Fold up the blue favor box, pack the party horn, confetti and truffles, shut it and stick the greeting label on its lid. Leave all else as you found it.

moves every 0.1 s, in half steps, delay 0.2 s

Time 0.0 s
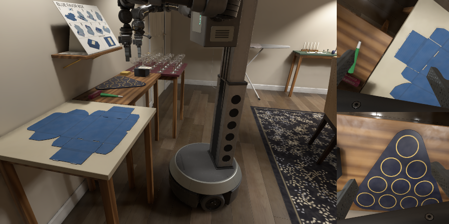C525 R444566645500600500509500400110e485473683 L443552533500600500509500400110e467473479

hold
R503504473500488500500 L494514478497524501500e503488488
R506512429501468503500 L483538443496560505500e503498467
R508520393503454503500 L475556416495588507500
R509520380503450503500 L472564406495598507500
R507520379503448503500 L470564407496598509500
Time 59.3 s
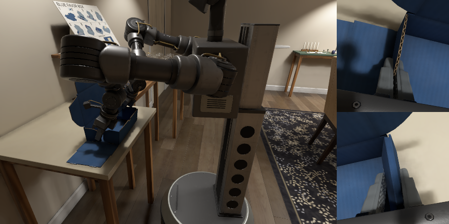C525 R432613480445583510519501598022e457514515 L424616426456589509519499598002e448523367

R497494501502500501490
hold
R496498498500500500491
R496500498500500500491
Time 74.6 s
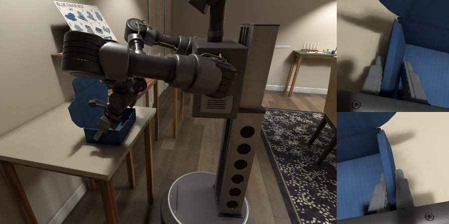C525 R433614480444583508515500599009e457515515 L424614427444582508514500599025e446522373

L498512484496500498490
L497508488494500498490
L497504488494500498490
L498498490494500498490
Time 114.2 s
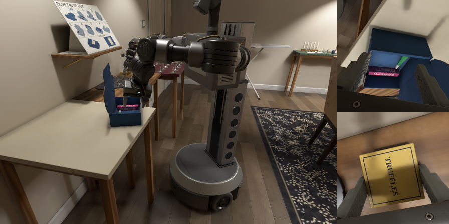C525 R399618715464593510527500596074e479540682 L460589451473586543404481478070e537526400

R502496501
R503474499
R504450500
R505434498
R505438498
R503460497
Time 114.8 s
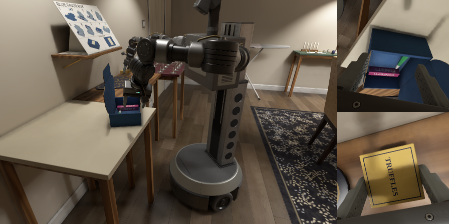C525 R400612715464593510527500596074e480539683 L460589452473586543404481478070e537526400

hold
hold
hold
R509500463500502506500
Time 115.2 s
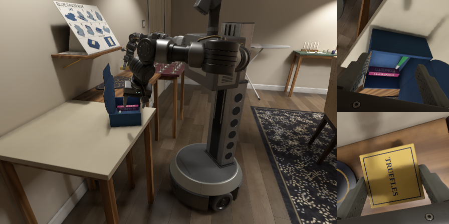C525 R400605715464593510527500596074e481536683 L460589451473586543404481478070e537526400

R516498426498502514500
R524494402499504519500
R526494392496504520500
R525496383497502518500
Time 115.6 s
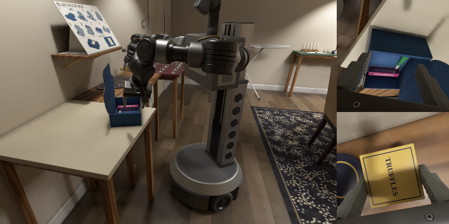C525 R402605706459591511529501596074e488539688 L460589451473586543404481478070e537526400

R524496380497502516500
R524496380498500514500
R525494378499500513500
R526494376499500513500
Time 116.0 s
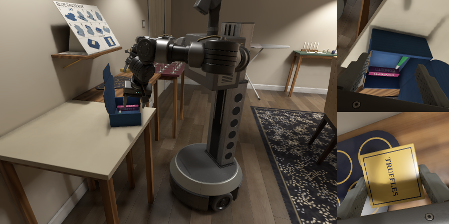C525 R407605684449585511530506595074e500544694 L460589451473586543404481478070e537526400

R525494378498498510500
R526496381499498508500
R526496381500498506500
R525494378501498507500
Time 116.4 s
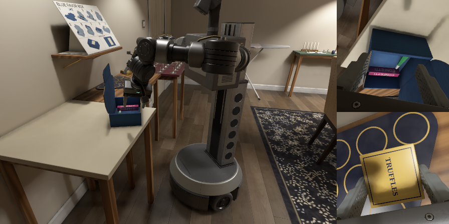C525 R412603660442581510529509595074e499543693 L460589451473586543404481478070e537526400

R525494378500496504500e406456445
R523492379501496503500
R523490379501494503500e385424406
R525494378502494501500e379408375
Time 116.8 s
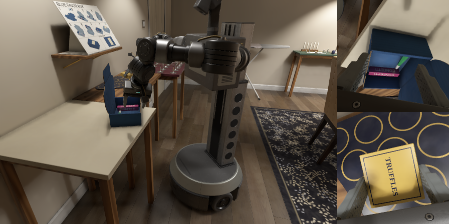C525 R418603636438578510527510596074e485538686 L460589451473586543404481478070e537526400

R525492378503494499500e384392347
R526492381503494499500e400388321
R526492381501494498500e421400306
R525490383502494496500e445420312
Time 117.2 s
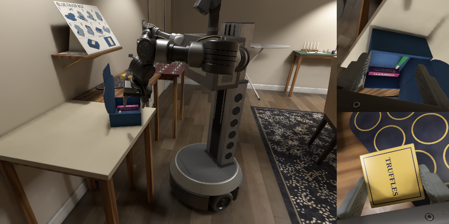C525 R423601612437577508523509597074e462521663 L460589451473586543404481478070e537526400

R525490378502494494500e466430312
R525492378502492494500e485446329
R524492380502492494500e499462352
R524490380502490494500e506474372
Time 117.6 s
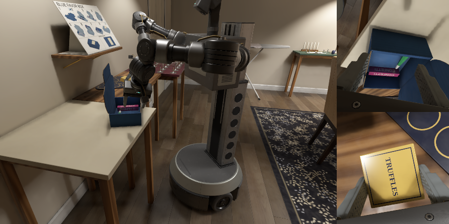C525 R428599589438578507519506598074e450503625 L460589451473586543404481478070e537526400

R524490380500490494500e513480386
R525490378500490494500
R524492380501490492500
R523490377501488492500
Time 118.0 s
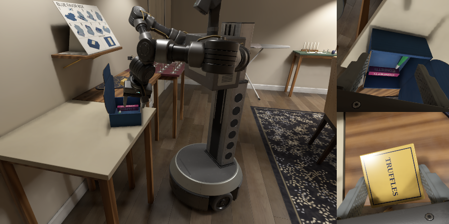C525 R433598565441581504514505599074e451497598 L460589451473586543404481478070e537526400

R523490379502488490500
R525490378502488490500e525498426
R524490380502488490500e528500427
R524490380500488489500e529502432
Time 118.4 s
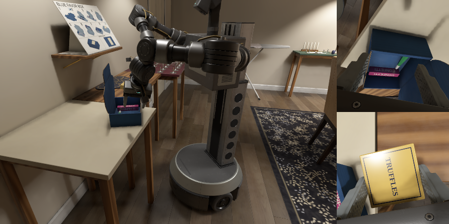C525 R437596541446584502506502600074e455496581 L460589451473586543404481478070e537526400

R525490378501488487500e528506434
R524490380501486487500e529510432
R525490378501486487500e531514431
R523488379501486487500e536516430
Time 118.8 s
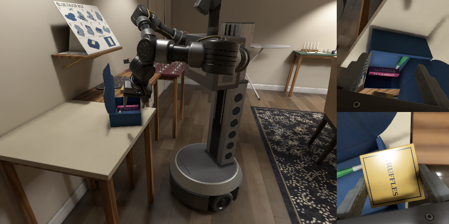C525 R443594517453588499498500600074e461497566 L460589451473586543404481478070e537526400

R524488382501486487500
R519490404500488489500
R511494448e512520471
Re497510497
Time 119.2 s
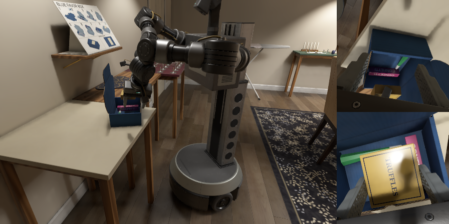C525 R447592493461592496489499599074e468500552 L460589451473586543404481478070e537526400

R498500504
hold
hold
hold
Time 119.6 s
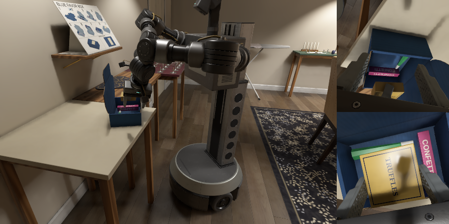C525 R448592490463593495487500599074e470502548 L460589452473586543404481478070e537526400

R500540500
R499580502
R501606503
R500598500
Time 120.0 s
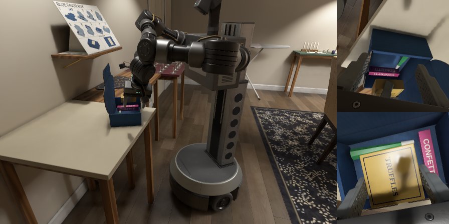C525 R448596490463593496487500599074e469504548 L461589451473586543404481478070e537526400

R502582501
R502558501498502499512
R500530500
R500512500
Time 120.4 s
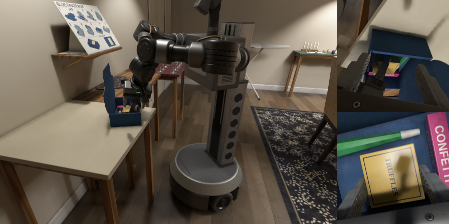C525 R448615490463593496487500599074e466517544 L460589451473586543404481478070e537526400

hold
R502494501
R499462502
R499428502
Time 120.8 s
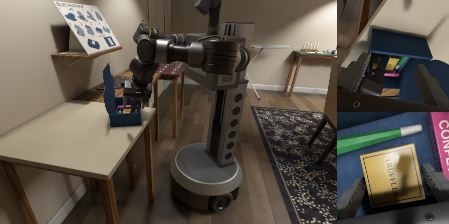C525 R448617490463593495488500599086e466521544 L460589451473586543404481478070e537526400

R499408502
R501416507500506496497
R501442522500520485500
R500470537497534475496
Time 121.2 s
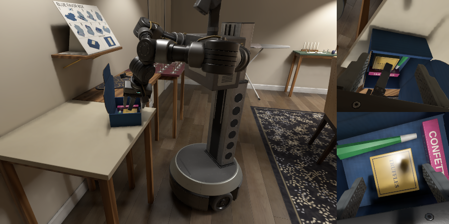C525 R448604490463593495488500599086e466513546 L460589451473586543404481478070e537526400

R500488546496540468500e467496547
R500492548492542466497e467492553
R500490546490544468500e462494564
R500488546488546467496e455504576
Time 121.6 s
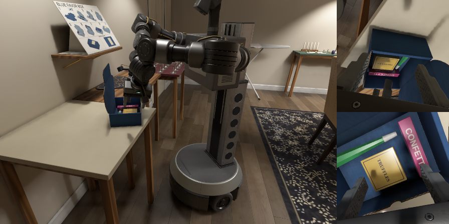C525 R448598497479598500511503599077e463508553 L460589451473586543404481478070e537526400

R500488546483544467500
R496488546481544468500
R496486546480546470500
R495486543477546471497
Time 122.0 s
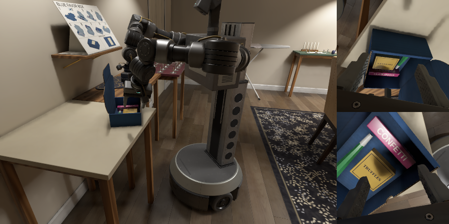C525 R448595506500600493541506591073e454509567 L460589451473586543404481478070e537526400

R493484543476544475500
R490484544473544476500
R490484544473544478500
R487484542469544481500
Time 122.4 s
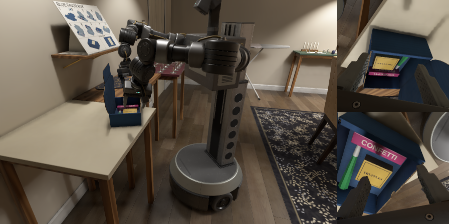C525 R447592514514596476569509572070e445515589 L460589451473586543404481478070e537526400

R484482543468544482500
R482482542467544486500e508544625 L498502504501502498500
R480482543466546488500 L489518515499504491500
R478482543465544490500 L479534530498508484500
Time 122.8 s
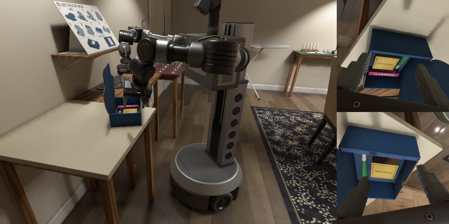C525 R444589523515587452588510546070e442524615 L460589451473586543404481478070e537526400

R469484543466544492500 L473546539498510480500
R461484540467542497500 L470548540498510480500
R447484528472536504500 L475542533499510482500
R431486514479532509500 L483536525499508487500
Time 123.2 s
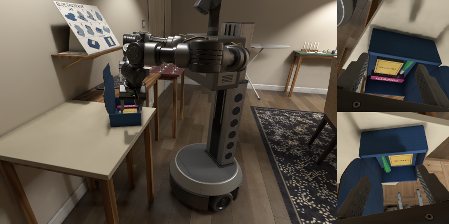C525 R438586531501572431598512514070e446533638 L456596457485589543402492484070e527527406

R408490507488526519500 L490528513
R391492506494520524500e500506500 L496522505499502497500
R393490501499514528500e493500486 L500518500
R406488491503510529500e490496478 L501516503
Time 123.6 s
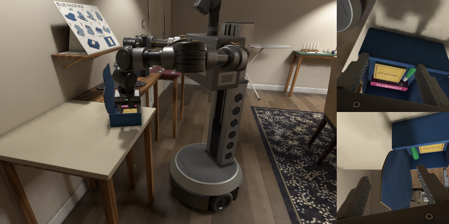C525 R423583535480562424598520492070e450539648 L453602461494590543401499488070e517529414

R440490468507498531500 L502518501
R470492448511488531500 L500524500
R491494455509488519500
R496500479505494509500
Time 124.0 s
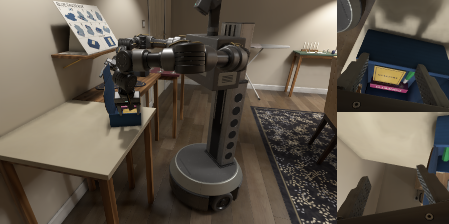C525 R408581531466558426591539489070e448539644 L453603462494590544401499488070e516530414

hold
hold
hold
R497500497
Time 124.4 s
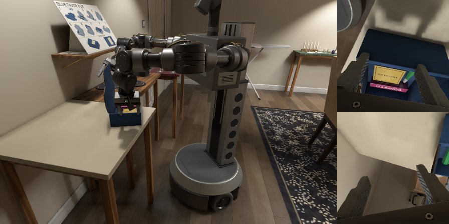C525 R407581527466558426589546495070e446538639 L453603462494590544401500488070e516530414

hold
R493502495
hold
R494502498
hold
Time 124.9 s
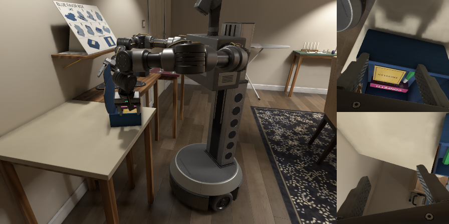C525 R407580527466558426589546494070e446538638 L453603462494590544401500488070e516530414

hold
hold
R521502491504480502506
R546500484510458502510
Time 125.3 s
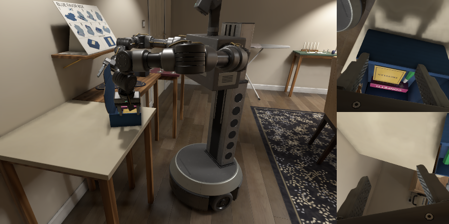C525 R407580527466558426589545495070e446538638 L453603462494590544401500488070e516530414

R561498478511446505500
R561498474511446505500
R558500466508450506500e491478466
R549500456506458502492 L502524501498498499500
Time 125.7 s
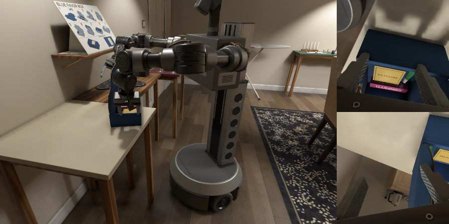C525 R416580524484562423585548521080e445537637 L453603462495590544401500489070e516530414

R536506446502476490500
R519512445501500477478
R505516452501520466500
R500518459502528460484
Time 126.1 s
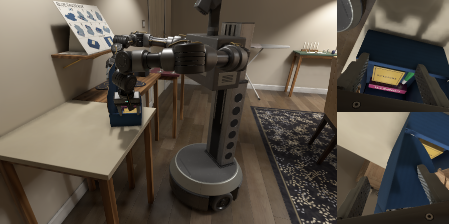C525 R424580516504565424579545542065e443534630 L453604462495589544401500489070e516530414

R494518467502532460500
R489516474503532462478
R488514482502528468500
R488510486502524475478
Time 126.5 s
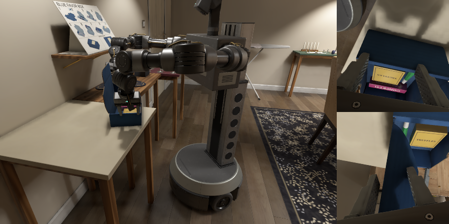C525 R425583510507565424594522527037e441537622 L453604462495589544401500488070e516530414

R489510491501520481500
R490508494500518485500
hold
R493508495501506498512
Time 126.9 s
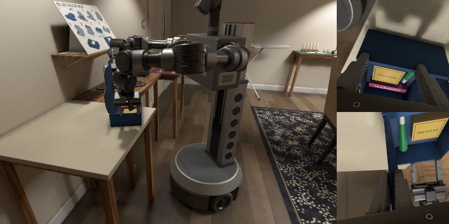C525 R423584508506564424599506512008e441540619 L453604462495589544401500488070e516530414

R498506499501500503500
R506506502500494506530
R510502508499492508500
R510500517501494509515e504490521
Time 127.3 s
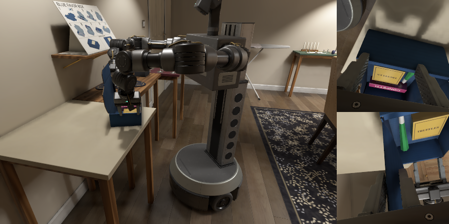C525 R424585508506564424599504510027e441541619 L453604462495589544401500488070e516530414

R503498534500504506500e509488541
R499500554500514504510e513498562
R508506564504518502500e516502565
R526516561512514498508e513494551 L500518500
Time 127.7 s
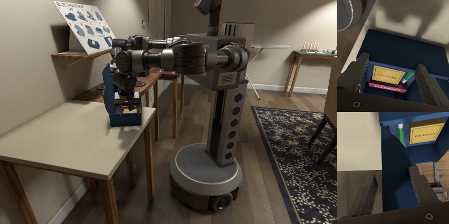C525 R425584512503564423599509511056e442539624 L453604462495589545401500488070e516530414

R553524544521504496500 L498496495499500502500
R575534529531494493503 L494470489505498504500
R572538509537490494500 L486450472517494511500
R563544494539492495500 L481444457528490516500
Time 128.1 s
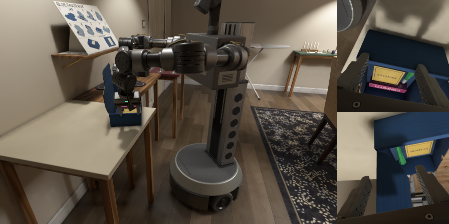C525 R432588524498571430600507505071e444538634 L453603461495589545401500488070e516530414

R547550476539494495500 L476448449535488519500
R534550466536494496500 L472452447535490519500
R517534475525496497500 L470450446535490519500
L474452452534490517500
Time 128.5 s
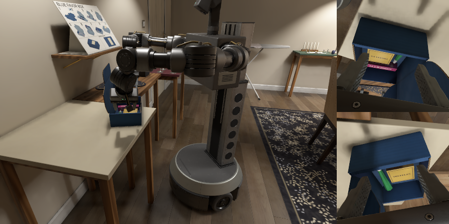C525 R444597522504586450599502511070e441533621 L449592453482578560402493481070e523530408

R501500503 L486468470523492512500
L496484490
L500498500502500501500
hold
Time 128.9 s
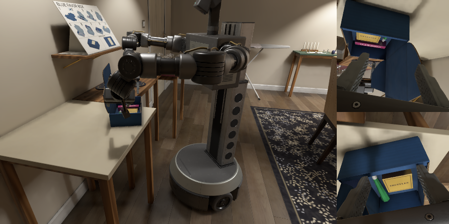C525 R445599520505590457599500512070e440531611 L445584445471563572404487473070e529534403

hold
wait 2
R504500502 L499500502
hold
L499500502
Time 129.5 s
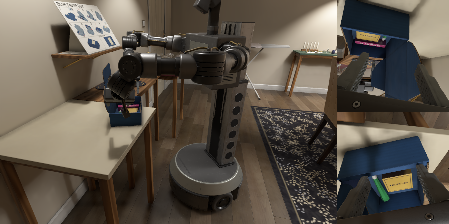C525 R445599520505590457599500512070e440531611 L445584445472563572404488473070e530534403

hold
hold
R504508500500502500500 L460498492500498506500
R508516501500506500500 L419496481496496514500
R506520500e500506500 L393496475495494517500
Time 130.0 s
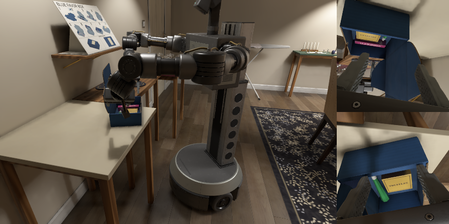C525 R446599520505590457599500512070e440531611 L444584445472563572404488473070e529534403

R502520501 L395496477495494517500
R500516500 L410494488494498519500
R501512498 L425490503491502520500
R500516500 L448490526488508523500
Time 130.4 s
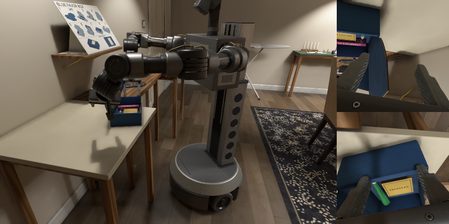C525 R447603520504590457600500510070e440533611 L427584441464562570407478471070e516534413

R500522500 L466492540487514525500
L482494532492510518500
L493498512497504507500
hold
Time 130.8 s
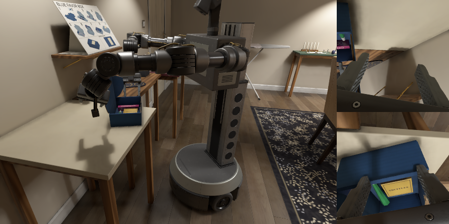C525 R447603520505589456600500510070e440534611 L416581445458560568410462478070e509533421

hold
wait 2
L497504497
L495506496
hold
